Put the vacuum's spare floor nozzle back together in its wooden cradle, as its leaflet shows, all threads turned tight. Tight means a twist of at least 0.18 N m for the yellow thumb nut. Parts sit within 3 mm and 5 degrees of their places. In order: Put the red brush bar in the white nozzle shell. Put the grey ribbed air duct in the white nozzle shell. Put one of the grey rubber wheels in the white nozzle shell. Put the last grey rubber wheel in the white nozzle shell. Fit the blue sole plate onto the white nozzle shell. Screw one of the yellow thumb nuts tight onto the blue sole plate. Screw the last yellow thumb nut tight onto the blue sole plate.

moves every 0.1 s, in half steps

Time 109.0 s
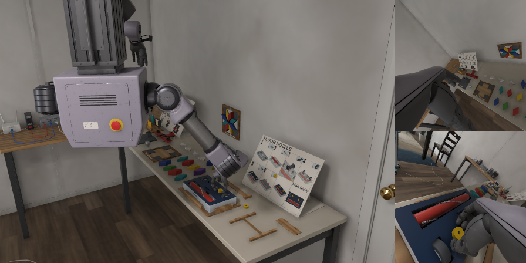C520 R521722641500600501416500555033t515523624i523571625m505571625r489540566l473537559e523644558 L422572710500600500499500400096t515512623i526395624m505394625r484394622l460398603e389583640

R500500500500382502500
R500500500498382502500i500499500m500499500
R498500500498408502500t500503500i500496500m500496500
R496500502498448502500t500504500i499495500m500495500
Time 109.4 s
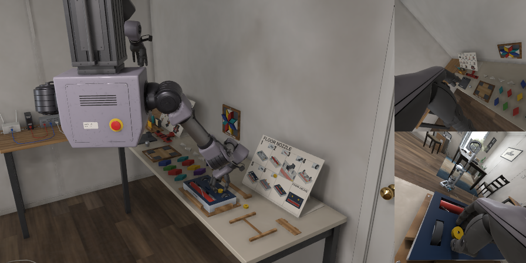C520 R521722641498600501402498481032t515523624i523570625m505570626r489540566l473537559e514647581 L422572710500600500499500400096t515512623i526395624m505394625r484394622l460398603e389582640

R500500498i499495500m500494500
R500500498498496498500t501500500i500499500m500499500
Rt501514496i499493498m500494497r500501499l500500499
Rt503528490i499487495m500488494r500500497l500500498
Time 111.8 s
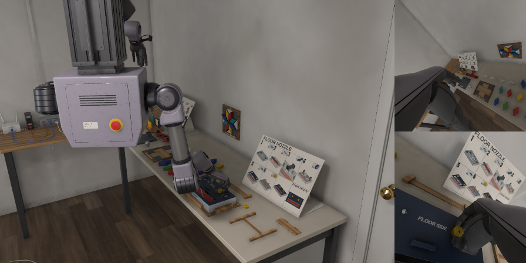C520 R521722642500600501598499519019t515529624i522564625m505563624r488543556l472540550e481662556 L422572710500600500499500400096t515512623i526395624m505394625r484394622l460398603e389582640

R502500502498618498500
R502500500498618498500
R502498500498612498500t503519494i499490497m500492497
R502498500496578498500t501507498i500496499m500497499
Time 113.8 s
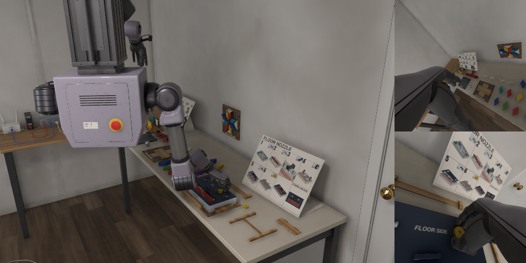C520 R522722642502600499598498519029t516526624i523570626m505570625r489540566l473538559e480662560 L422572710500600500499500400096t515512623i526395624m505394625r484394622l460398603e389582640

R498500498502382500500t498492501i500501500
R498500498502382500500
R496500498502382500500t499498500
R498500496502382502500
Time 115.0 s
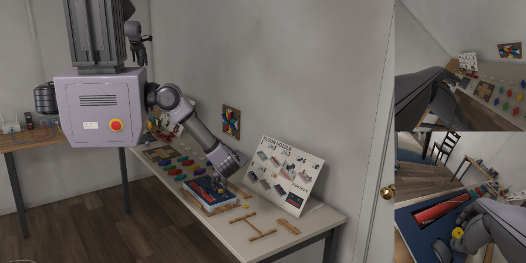C520 R521722641500600500417500555032t516524625i523571626m505571625r489540566l473538560e523644555 L422572710500600500499500400096t515512623i526395624m505394625r484394622l460398603e389583640

R500500502500382504500t498498500
R500500502500380502500
R498500500498392502500t499502500i500497500m500498500
R498500500498430502500t500505500i499494500m500495500
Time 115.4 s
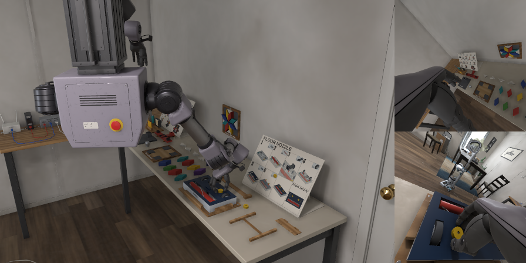C520 R521722641498600500402499480031t515524625i522569626m505570625r489540566l473538560e515647579 L422572710500600500499500400096t515512623i526395624m505394625r484394622l460398603e389582640

R498500502498468502500t500506500
R500500498498490500500t500501500i500495500m500495500
Rt500502499i500499499m500498500
Rt501516496i499492498m500494498r500500498l500500499
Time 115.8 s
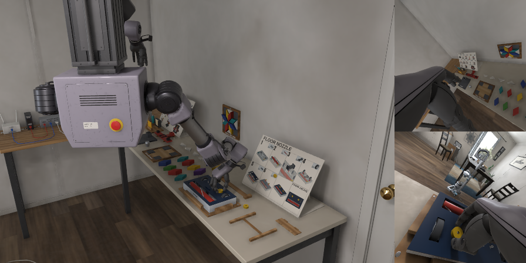C520 R521722641498600499404498473024t515525625i522564625m505565625r489540566l473538560e512647584 L422572710500600500499500400096t515512623i526395624m505394625r484394622l460398603e389582640

Rt503530489i499486495m500489495r500500497l500500497
Rt505537484i499482493m500486493
Rt505533486m500487494r500500497
Rt505531488i499482494r500500497l500500498
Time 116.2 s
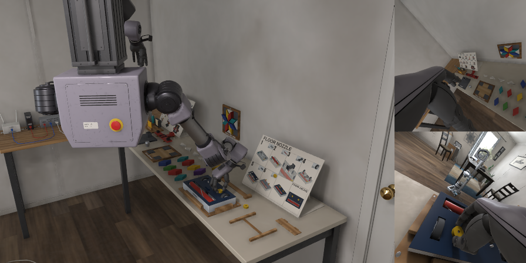C520 R522722641498600499404498473019t514530624i522564625m505564624r489540563l473538557e512647584 L422572710500600500499500400096t515512623i526395624m505394625r484394622l460398603e389582640

R498500502500528500500t504529489i499483494m500488495l500500498
R498500502500574500500t504527490i499484495m500489496r500500497l500500498
R500500498500606498500t503524492i499487496m500492497l500500498
R500500500502614500500t503520494i499489497m500493498r500501497l500501498
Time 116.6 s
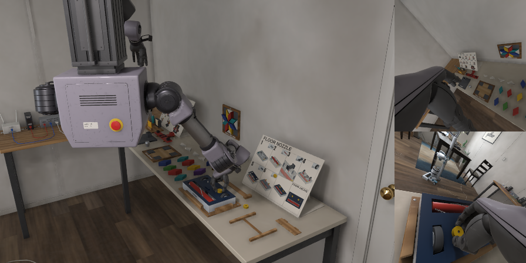C520 R521722641499600499403500526020t514529624i522564625m505564624r489540559l473538554e519646571 L422572710500600500499500400096t515512623i526395624m505394625r484394622l460398603e389582640

R500500500502616500500t503518495i499490497m500494498l500501498
R500502500502616500500t503516496i499491498r500501498l500501498
R500502500502612500500t503513497i499491498m500495498r500501498l500501498
R500502500504606500500i499491497
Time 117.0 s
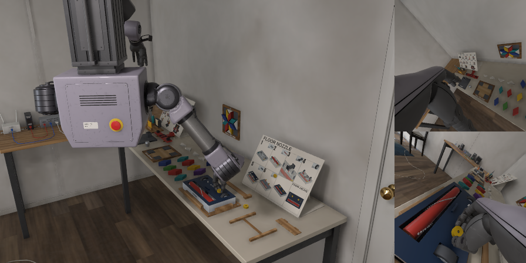C520 R521722641499600500453500588021t515529625i522565626m505564625r488542556l472539552e521645549 L422572710500600500499500400096t515512623i526395624m505394625r484394622l460398603e389582640

R500502502504602500500t502512496m500496498r500501499l500501499
R500500502502600498500t501512497m500497499r500501499
R500500502502602498500t501514496m500496498
R500500504502608498500t502519494i499488497m500494498r500501500
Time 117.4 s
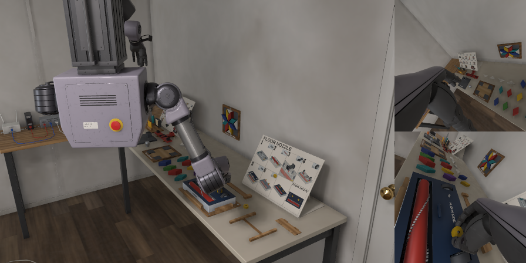C520 R521722641499600501514499599021t515528624i522564625m505564624r488543555l472540551e506652540 L422572710500600500499500400096t515512623i526395624m505394625r484394622l460398603e389582640

R500500504502612498500t503522493i499487496m500492497
R502500504500614496500t503523492
R502500502500616496500t504522493
R502500502500616496500
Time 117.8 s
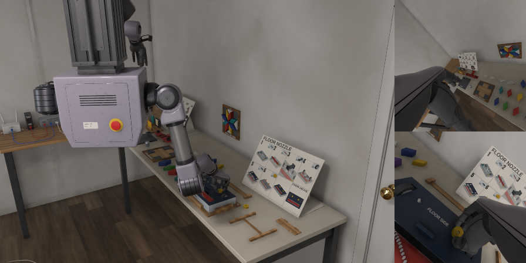C520 R521722642500600501587499548020t514529624i522564625m505564624r488543556l472540551e487660547 L422572710500600500499500400096t515512623i526395624m505394625r484394622l460398603e389582640

R502500502500618498500t504521493
R502500502498618498500t503520494m500493498
R504500500498620498500i499488496
R502500500498618498500t503519494
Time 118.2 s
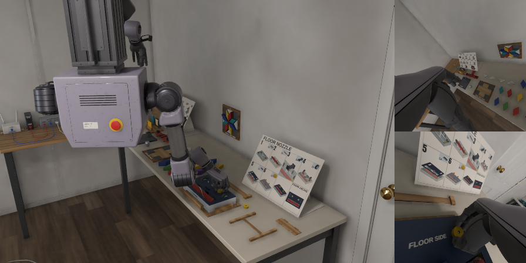C520 R522722642501600501594499467020t514528624i522564625m505563625r488543556l472540551e479662568 L422572710500600500499500400096t515512623i526395624m505394625r484394622l460398603e389582640

R502500498498614498500t503515496i499491497m500495498
R502500498496578498500t501506499i500497499m500498499
R502500500496536500500t501500500i500501500m500501500
R502500498498512500500
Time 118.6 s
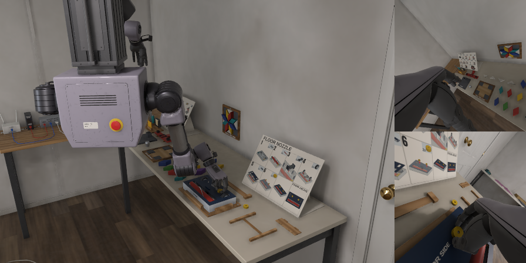C520 R522722642501600499570499429022t513528624i522565625m505564625r488543556l472540551e480659583 L422572710500600500499500400096t515512623i526395624m505394625r484394622l460398603e389582640

Rt501499500i500501500m500501500
Ri500501500m500501500
Rt500498500i500503500m500503500
Rt501495500i501506500m500507500r500499502l500499502
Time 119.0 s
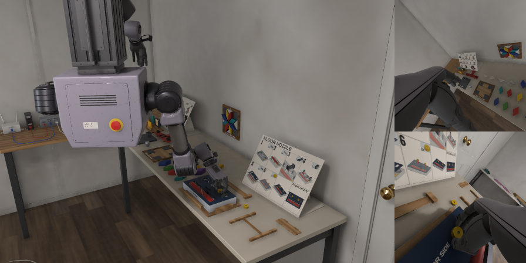C520 R522722642501600499569498428025t514526625i522566625m505565625r488543556l472540551e481659584 L422572710500600500499500400096t515512623i526395624m505394625r484394622l460398603e389582640

Rt501494500m500508500r500499505l500499504
Rm500509501r500499505l501498505
Rt501499500i500501500m500507501r500499505l500498505
R500502500500482500500t500502500i500499500r500499505l500499504
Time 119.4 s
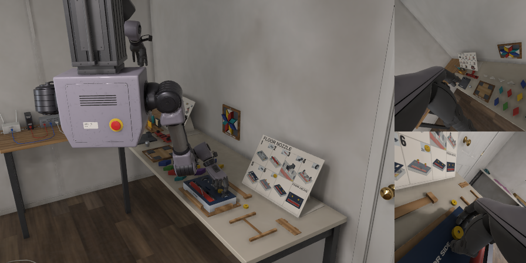C520 R522722642502600499570498429036t515521625i523572625m505572625r488542562l473537557e481659584 L422572710500600500499500400096t515512623i526395624m505394625r484394622l460398603e389582640

R500502500500442500500t500502500i500499500r500499504l500500503
R498502498500408500500r500499503
R498502498500394500500r500499502l500500501
R498500500500394500500m500497500
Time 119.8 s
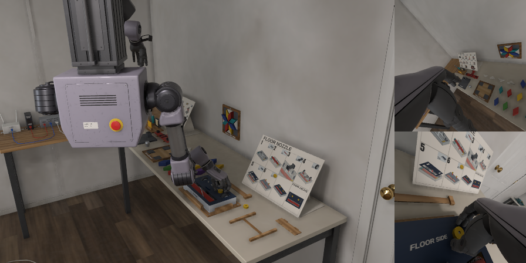C520 R522722642502600499599498484035t515523624i523571625m505576625r489540566l473538559e479662569 L422572710500600500499500400096t515512623i526395624m505394625r484394622l460398603e389582640

R498500498500394500500m500496500
R498500498502392500500m500496500
R498500498502394500500
R498500498502394500500m500499500
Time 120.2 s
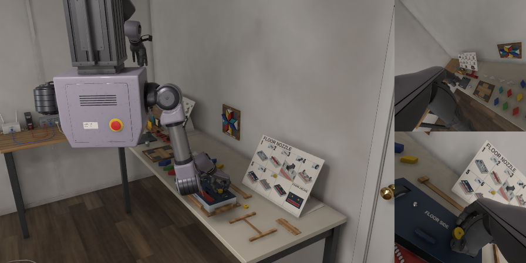C520 R521722642501600500588499548033t515523624i523571625m505572625r489540566l473538559e485661550 L422572710500600500499500400096t515512623i526395624m505394625r484394622l460398603e389582640

R498500498502392500500
R498500496502392500500
R500500496500392502500
R500500498500394502500
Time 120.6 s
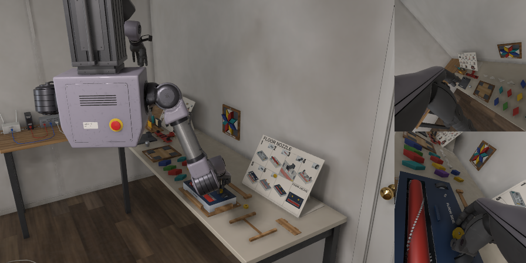C520 R521722642501600500520499598032t515523624i523571625m505571625r489540566l473538559e501655540 L422572710500600500499500400096t515512623i526395624m505394625r484394622l460398603e389582640

R502500498502398502500
R500500498502398502500
R502502496500398502500
R502500498500398502500
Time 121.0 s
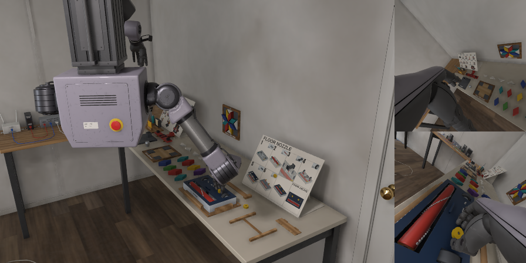C520 R521722641500600501450500587032t516524624i523571625m505571625r489540566l473538559e519646545 L422572710500600500499500400096t515512623i526395624m505394625r484394622l460398603e389582640

R500500498500394502500t498498500
R500500500500406502500t499501500i500497500m500498500
R498498500500438504500t499504500i500495500m500495500
R498498500500472504500i500495500
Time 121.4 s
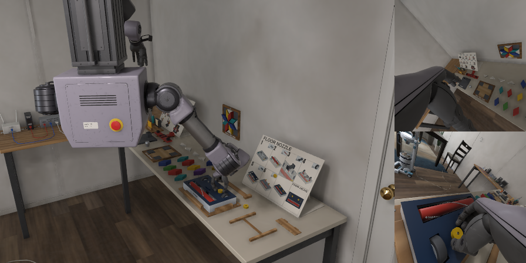C520 R521722641499600501412498548028t515525624i522567625m505568625r489540566l473538559e522645560 L422572710500600500499500400096t515512623i526395624m505394625r484394622l460398603e389582640

Rt500499500i499495500m500495500
R498500502500498500500t500502500i500499500m500499500
Rt502517495i499493497m500493497r500500498l500500499
R500500500t503532489i499486495m500487494r500500497l500500497
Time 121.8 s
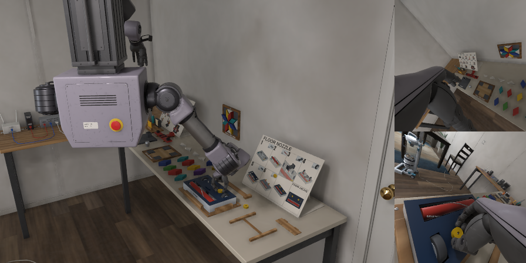C520 R521722641499600501411498546021t515528624i522563624m505564624r489540565l473538559e522645561 L422572710500600500499500400096t515512623i526395624m505394625r484394622l460398603e389582640

Rt504539483i499483493m500484492r500500497
Rt504535485r500500497
R498500502500522500500t504535484i499482493m500483492r500500497l500500498
R498500502500564500500t504534485i499482494m500484493l500500498
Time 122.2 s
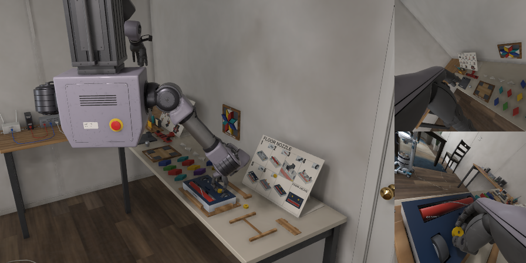C520 R521722641499600501417499556019t514529624i522563624m505564624r489540561l473538556e522644559 L422572710500600500499500400096t515512623i526395624m505394625r484394622l460398603e389582640

R498500500500594500500t504532487i499484495m500485494r500500497l500500498
R498502500500604500500t504529488i499485495m500487494l500501498
R500500502502602500500t505524492i499489496m500489496r500501497l500501498
R500500502502600500500t505520494i499490497m500491497l500501498
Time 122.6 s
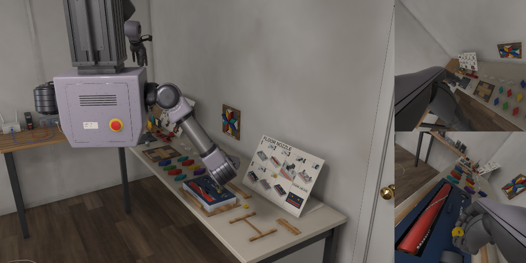C520 R521722641499600501475499597019t514529624i522563625m505564624r488541558l473538553e518646544 L422572710500600500499500400096t515512623i526395624m505394625r484394622l460398603e389582640

R500500502502600498500t504517495i499492498m500492498r500501498l500501498
R500502502500604498500t503515495m500492497r500501498
R500502502500606498500t502515495m500493497l500501499
R500502502500606498500t502514496r500501499l500501499
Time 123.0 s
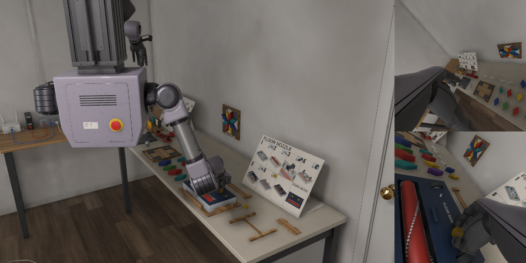C520 R521722642500600502548499588020t515529624i522563625m505564625r488542556l472540551e500655540 L422572710500600500499500400096t515512623i526395624m505394625r484394622l460398603e389582640

R500502502500608498500t502517495i499491497m500492497r500501500
R502502500498608498500t503521493i499489496m500491496
R502502500498608498500t503522493m500490496
R502502500498606498500t503523493
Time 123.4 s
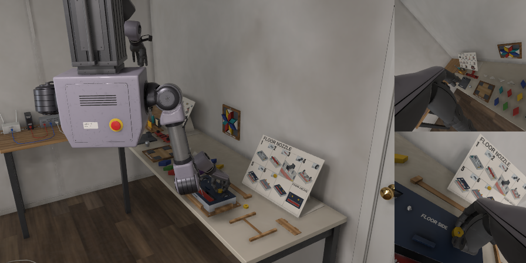C520 R521722642501600502595499530019t514528624i522562625m505564624r488543556l472540551e484662552 L422572710500600500499500400096t515512623i526395624m505394625r484394622l460398603e389582640

R502500500498604498500t504529489i499486495m500487495
R502500498496602498500t506536484i499483493m500484493
R502502498496594498500t507536484
R502502498496582500500t507537483i498481493m500482492
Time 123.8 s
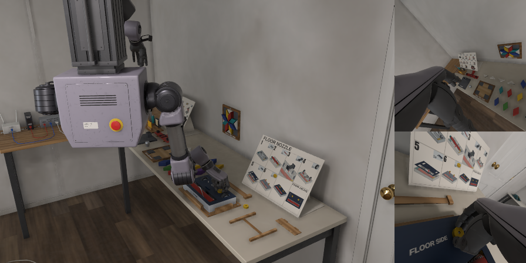C520 R522722642502600501595498469019t512529624i522562624m505564624r488543556l472540551e479662571 L422572710500600500499500400096t515512623i526395624m505394625r484394622l460398603e389582640

R500500496498572500500
R500500496498562500500t511537483
R500502498498550500500t507526491i499488496m500487495
R500502500498528500500t501506499i500497499m500497499
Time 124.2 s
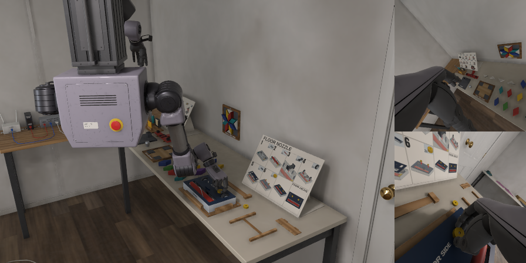C520 R522722642502600499570498429019t510529624i522561625m505564625r488543556l472540551e480659583 L422572710500600500499500400096t515512623i526395624m505394625r484394622l460398603e389582640

Rt500499500i500500499m500500499
Ri500501500m500500499
R498504498500500502500t501499500i500501500m500501500
Ri500501500
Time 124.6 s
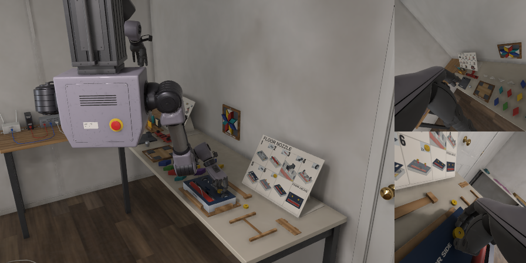C520 R522722642501600499569498428023t510527624i522563625m505566625r488543556l472540551e481658584 L422572710500600500499500400096t515512623i526395624m505394625r484394622l460398603e389582640

Rt501497500i500503500m500502500
Rt503494500i501507500m500506500r500499503l500499503
Rt504494500i501508500m500507500r500499505l501498505
Rt505494501i500505501m500508501r500499505l501498506
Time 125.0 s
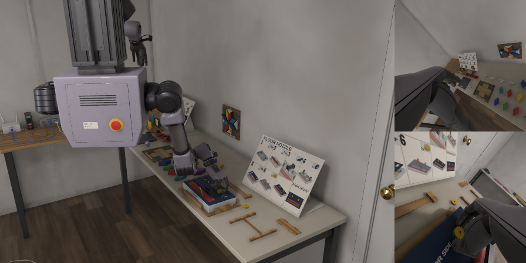C520 R522722642501600499569498427032t513522624i523570625m505568624r488542560l473538554e481658584 L422572710500600500499500400096t515512623i526395624m505394625r484394622l460398603e389582640

R500502498t505496501m500508502r500499506l500499505
Rt504498501m500508502r500499505l500500504
Rm500507502r500499504
Rt499502500
Rt499503500m500505501
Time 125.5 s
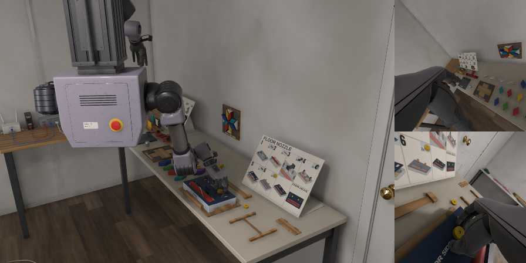C520 R522722642501600499569498427037t517520625i523571626m505572625r489540565l473538559e481658584 L422572710500600500499500400096t515512623i526395624m505394625r484394622l460398603e389582640

R502504496500486500500t498503500
R500502496500444500500t499503500
R497500494500404500500
R495500494500384500500
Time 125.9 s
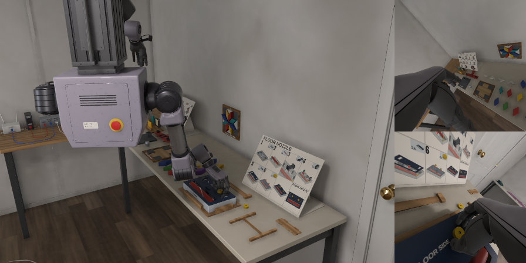C520 R522722642501600499584498446035t515523625i523571626m505576626r489540566l473538559e479661575 L422572710500600500499500400096t515512623i526395624m505394625r484394622l460398603e389582640

R496500498500394500500t500501500i500498500m500497500
R498500500500436498500m500494500
R500502500502476498500t500503500i500496500m500494499
Rt499505500i499494500m500494499
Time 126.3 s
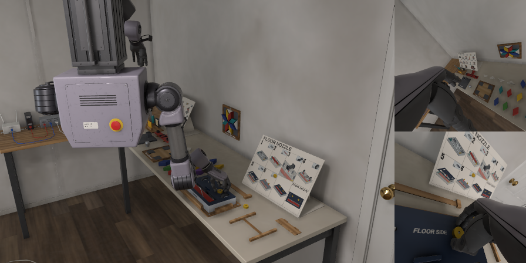C520 R521722642502600500600498502031t515525624i522569626m505572626r489540566l473538559e479663561 L422572710500600500499500400096t515512623i526395624m505394625r484394622l460398603e389582640

R500502498500498500500i499493500m500494500
Rt500505500i499493500m500495500
Rt500505500i500498500m500495500
Rt500501500m500494500
Rt501512497i499492497m500495498
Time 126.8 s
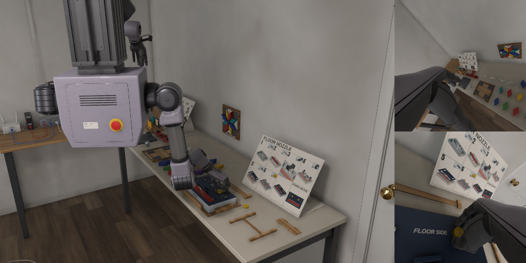C520 R521722642502600500600498503022t515528625i522564626m505566626r489540566l473538559e479662561 L422572710500600500499500400096t515512623i526395624m505394625r484394622l460398603e389582640

Rt503526491i499484495m500488495r500500497l500500498
Rt505538482i498478491m500483491
Rt505538482m500482491r500500497l500500497
R500502498500506500500t505538482i498478491m500481491r500500497
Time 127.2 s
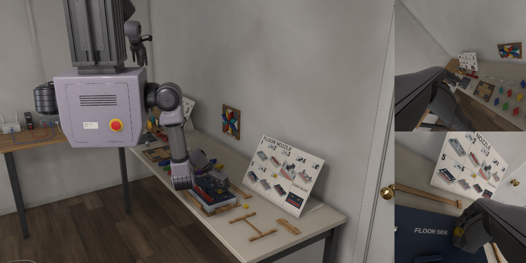C520 R521722642502600500600498503018t514531624i522561625m505565625r489540563l473538557e479663561 L422572710500600500499500400096t515512623i526395624m505394625r484394622l460398603e389582640

R502500498500528500500l500500498
R502500496498548500500r500500497l500500498
R502502496498556500500m500480491r500501497l500500498
R499502494498558500500
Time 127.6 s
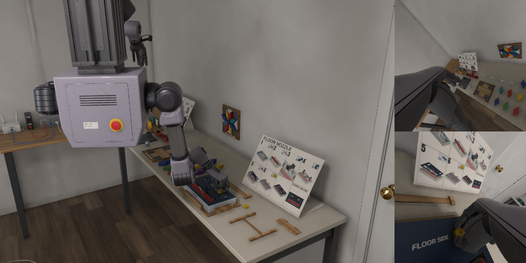C520 R522722642501600500596499470018t510530624i522560625m505566626r488541559l473538554e479662569 L422571710500600500499500400096t515512623i526395624m505394625r484394622l460398603e389582640

R499502492498556500500t510538481i498481492r500501497l500501498
R497502494498550500500
R497500494498546500500t513538482m500479490r500501498l500501498
R497500492498544500500
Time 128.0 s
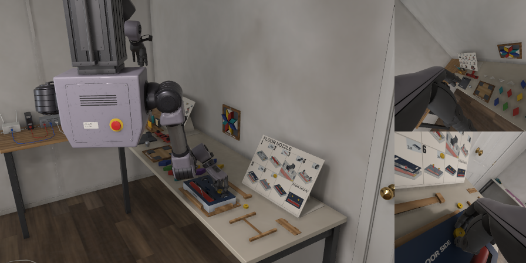C520 R522722643502600500580498440016t512531624i521559625m505566626r488542556l472539552e479660579 L422571710500600500499500400096t515512623i526395624m505394625r484394622l460398603e389582640

R497502492498538500500t514538482r500501499l500501498
R493504491498528502500
R493502491
R489504491498506502500t499528485i499484493m500480491
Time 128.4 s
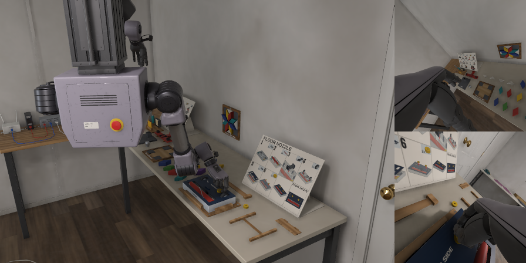C520 R524722642502600499569498428000t524550617i521554623m505560624r488543556l472540551e481659584 L423572710500600500499500400096t515512623i526395624m505394625r484394622l460398603e389582640

Rt496517491
hold
Rt496518490i499483492m500483492
Rt498516492i499483493m500484493
Rt496504498i499492497m500491496r500499503l500499503
Rt493484505i501506500m500504500r500499506l500499505
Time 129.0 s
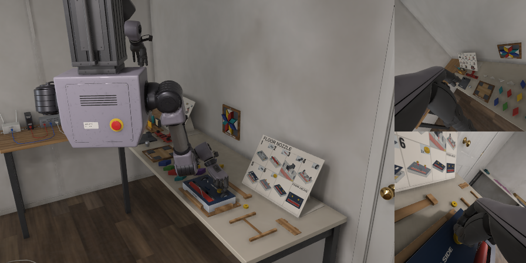C520 R523722642503600499569498428000t524551618i521557625m505560625r488542556l472540551e481658584 L423572710500600500499500400096t515512623i526395624m505394625r484394622l460398603e389582640

Rt492473506i501513500m500510500r500498509l500499506
R486504497t491470507i501513500m500511501r500498508l500499505
Rt489467506r500499505l500499504
Rt488468505
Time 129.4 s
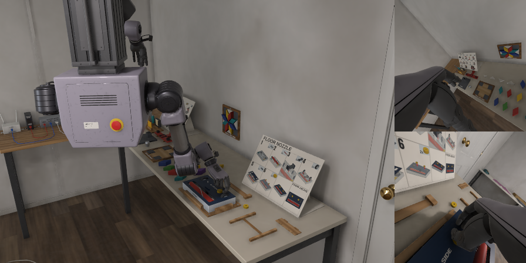C520 R524721642503600499568497427015t524539620i523570625m505570625r489540566l473538558e481658584 L423572710500600500499500400096t515512623i526395624m505394625r484394622l460398603e389582640

Rt487466504
Rt485464503
Rt495495500
Rt502511500
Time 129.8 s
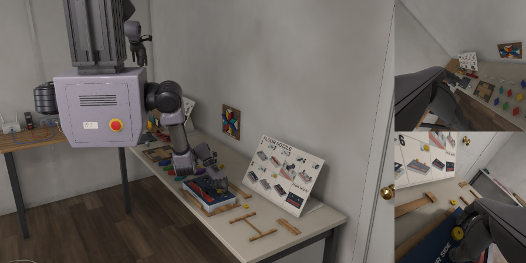C520 R522722642502600499569498427047t511508624i523571625m505570625r489540566l473538559e480659584 L422572710500600500499500400096t515512623i526395624m505394625r484394622l460398603e389582640

Rt504516500
hold
Rm500503501
Rt501502500
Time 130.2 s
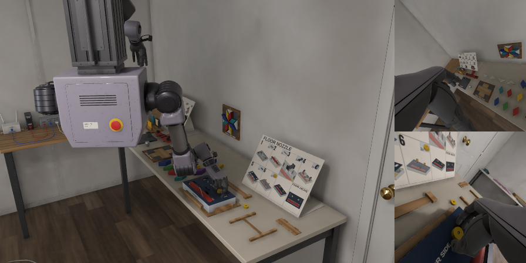C520 R522722642502600499569498427033t514522624i523571625m505570625r489540566l473538559e480659584 L422572710500600500499500400096t515512623i526395624m505394625r484394622l460398603e389582640

R500502498500486500500
R498502500500444500500
R498502500500404502500m500504501
R498502498500384502500m500501500
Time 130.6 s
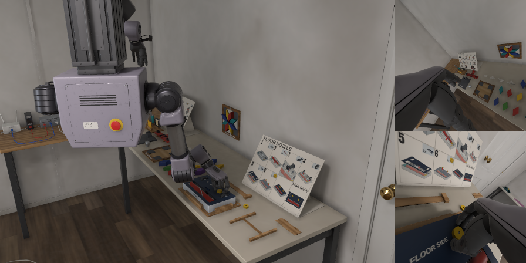C520 R521722642501600499594499466034t515523624i523571625m505573626r489540566l473538559e479661575 L422572710500600500499500400096t515512623i526395624m505394625r484394622l460398603e389582640

R498500500502398500500t500501500i500499500m500498499
R498500500502440498500t500507499i500497500m500495499r500500499
R500500500502478498500t501516496i499493498m500491497r500500497l500500498
Rt501522493i499489497m500489496
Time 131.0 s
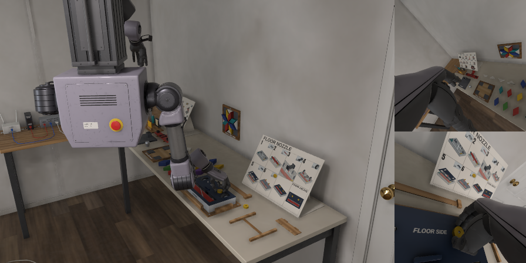C520 R521722642502600500600498503022t516530623i522566624m505567624r489540564l473538558e479663561 L422572710500600500499500400096t515512623i526395624m505394625r484394622l460398603e389582640

Rt502519494m500491497r500500497l500500497
Rt502525490i499488497m500487495r500500497
R500500500500508500500t502520493i499491498m500489496l500500498
R500500500500528500500t502521493i499490498m500488496r500500497l500500498
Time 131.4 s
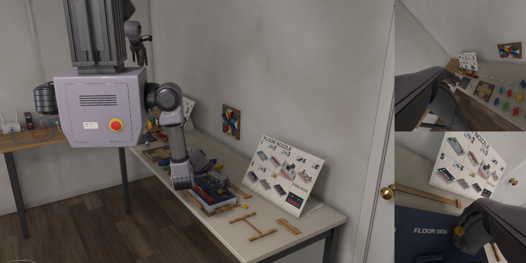C520 R521722642502600500600498498019t516531623i522565624m505566624r489540561l473538555e479663562 L422572710500600500499500400096t515512623i526395624m505394625r484394622l460398603e389582640

R500500500500546500500r500501497l500500498
R500500500500556500500t503524491i499489497m500486495l500501498
R502500498498558500500t505528489i499487496m500484494r500501497l500501498
R502500496498554500500t507532486i499487495m500481492l500501498
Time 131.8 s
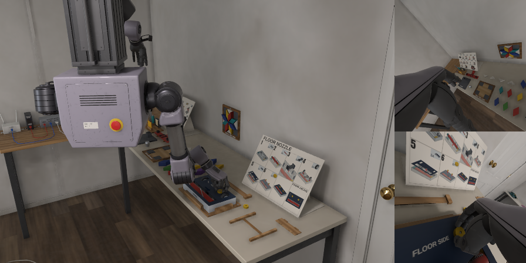C520 R521722642502600500592498461019t511531623i522563624m505568625r488541557l473539553e478662572 L422571710500600500499500400096t515512623i526395624m505394625r484394622l460398603e389582640

R499500494498550500500r500501498l500501498
R499502494500548500500t510532485
R500502496500544502500t511532485r500501499l500501499
R498508496498536502500t508528488i499487496m500483493
